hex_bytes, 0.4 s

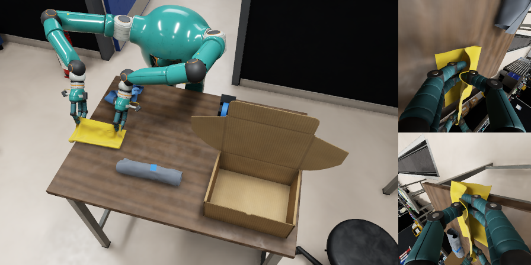R -539 1136 908, -6 77 -64, 28 63 73, 0, tips 0 -1 145, 12 2 147, -12 6 147. L -357 1135 864, -26 77 -59, -12 -63 -77, 0, tips 0 0 143, 12 -4 148, -12 -5 147. Base. Camera 1184, 1 80 60, 100 -1 0

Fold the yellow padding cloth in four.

81A8DB84986B80D80FFFF80080080080080080080080080081C72F84479D7FD7F3FF8800800800800800800800800800800800800
